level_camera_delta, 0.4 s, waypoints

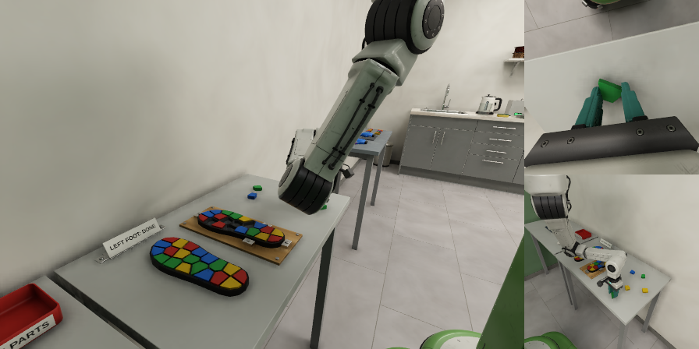R 212 391 821, 0 100 0, -51 0 -86, 33. Base. Camera 414, 1 33 94, 100 -3 0

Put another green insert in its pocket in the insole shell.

R492473495500496500468 B500500500
